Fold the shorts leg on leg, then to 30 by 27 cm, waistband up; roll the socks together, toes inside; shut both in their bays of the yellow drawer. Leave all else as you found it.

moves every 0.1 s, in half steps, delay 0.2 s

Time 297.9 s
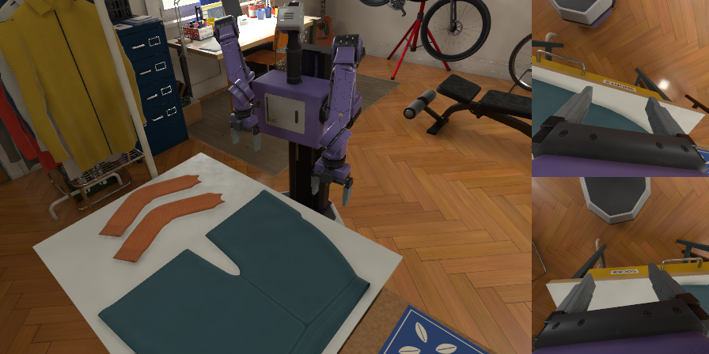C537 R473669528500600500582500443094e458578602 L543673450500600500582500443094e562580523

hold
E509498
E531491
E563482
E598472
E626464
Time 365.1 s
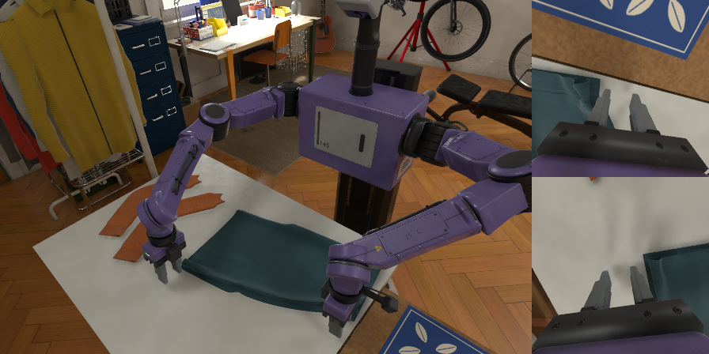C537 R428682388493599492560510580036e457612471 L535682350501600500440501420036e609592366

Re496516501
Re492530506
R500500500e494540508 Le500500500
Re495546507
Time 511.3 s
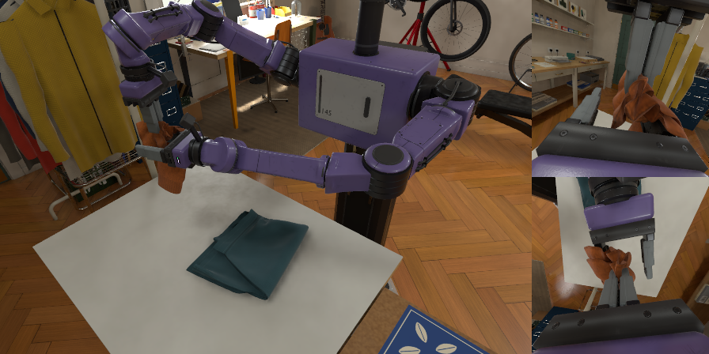C537 R431593427501600503465504406007e454549505 L423600426406500535535500594066e556599385

R498504496504500498500
hold
hold
hold
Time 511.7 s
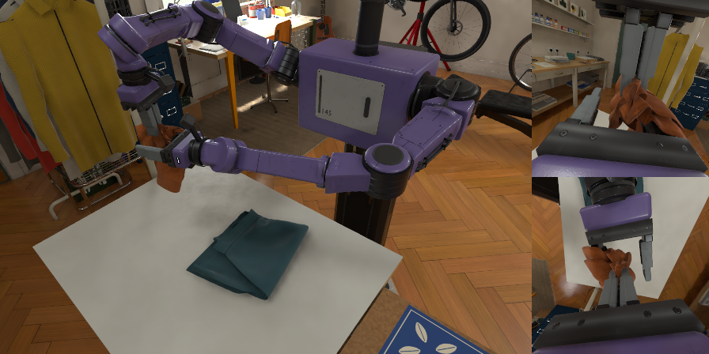C537 R430594426503600506466507406007e455549501 L423600426406500535535500594066e556599385

hold
hold
hold
hold
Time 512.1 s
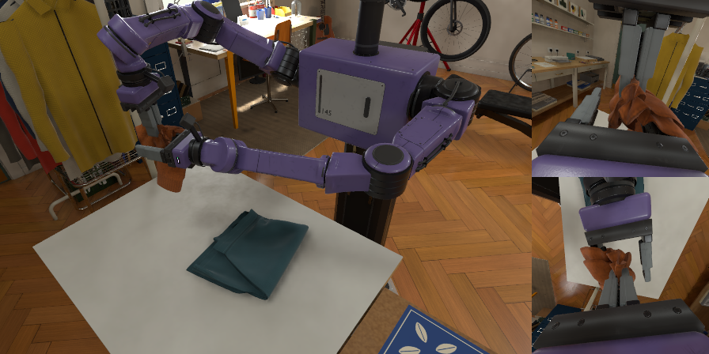C537 R430595425503600507466507406007e455549501 L423600426406500535535500594066e556599385

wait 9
L502500500500500500490
hold
hold
L500498500
L500498500500500500490
hold
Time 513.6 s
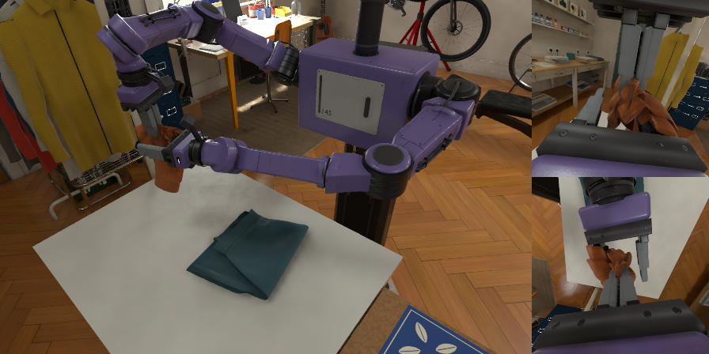C537 R430594425503600507466507406007e455549501 L423600426406500535535500594056e556599385

hold
L500500500500500500490
hold
hold
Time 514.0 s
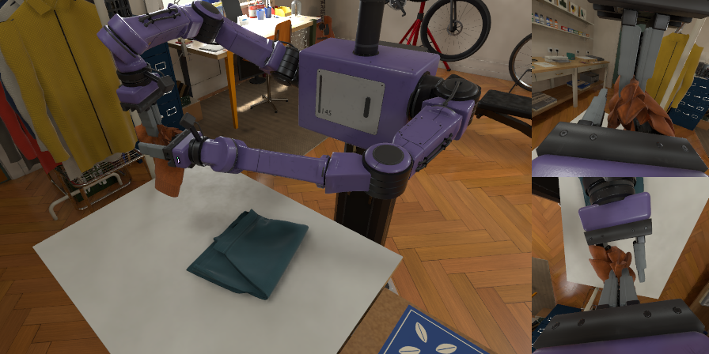C537 R430595425503600507466507406007e455549501 L423600426406500535535500594036e556599385

hold
L500500500500500500490
hold
hold
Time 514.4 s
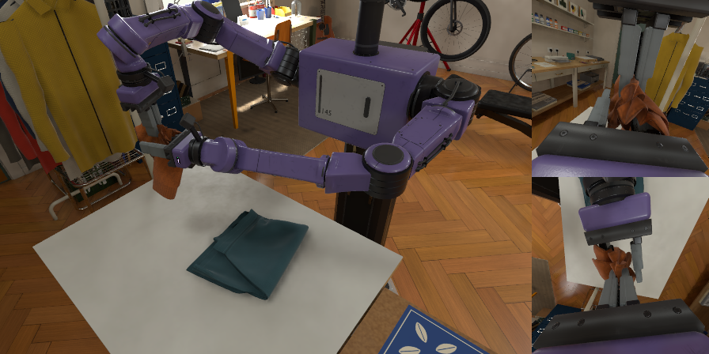C537 R430594425503600506466507406007e455549501 L423600426406500535535500594026e556599385

hold
L502498500502500500490
hold
R502500502
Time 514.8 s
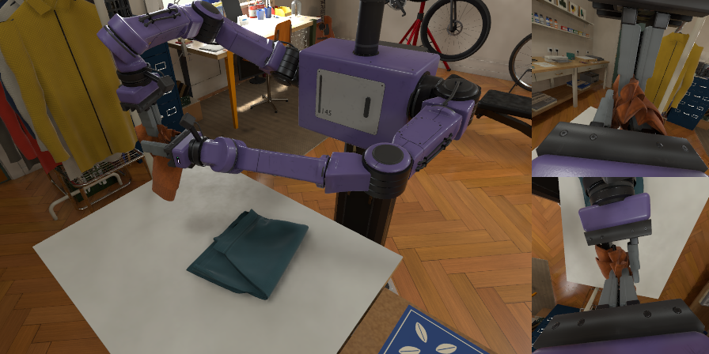C537 R430594425503600506466507406008e455549501 L423600426406500535535500594017e556599385

hold
L500500498500500500492
hold
L498500494
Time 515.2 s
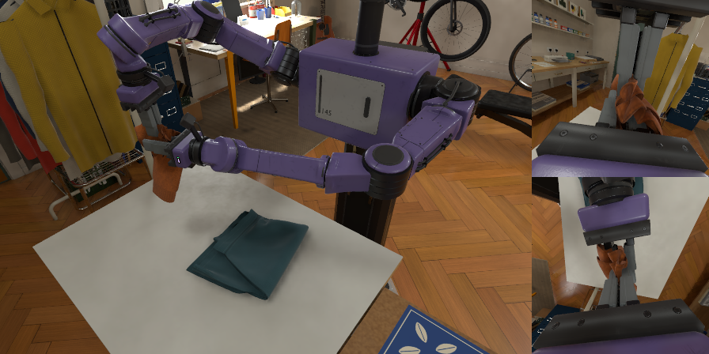C537 R430594425503600506466507406008e455549501 L423600426406500535535500594017e556599385

L498500494500498500489
hold
hold
hold
